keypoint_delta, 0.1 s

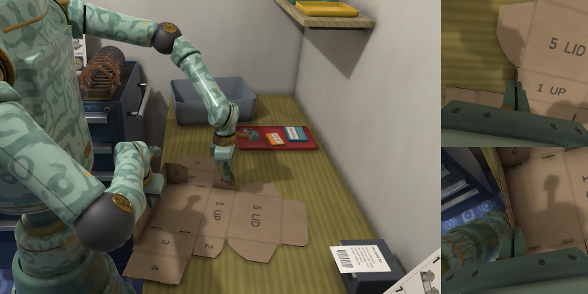R -180 660 775, 6 93 35, 99 0 -17, 3. L 42 653 900, 10 99 -3, -17 -1 -99, 2. Base. Camera 1507, 2 52 85, 100 -3 0

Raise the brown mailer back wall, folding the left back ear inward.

R500504501503500498494501499 L474491502515498495517498504 B500500500
